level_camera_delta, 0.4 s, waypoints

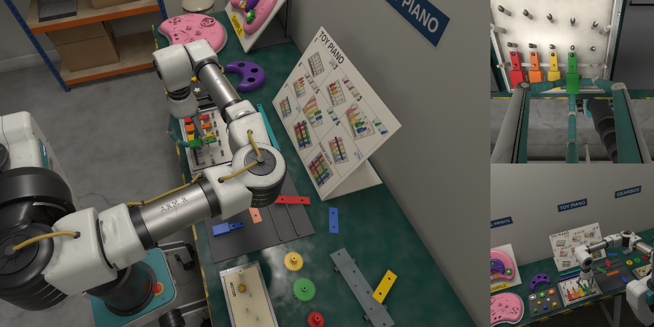R -196 760 623, 0 100 0, -24 0 -97, 29, tips 0 -21 199, 19 11 199, -17 10 199. Base. Camera 812, -4 82 58, 100 5 0

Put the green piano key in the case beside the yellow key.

R500504501501502500485t500505499i493495498m505497499 B500500500
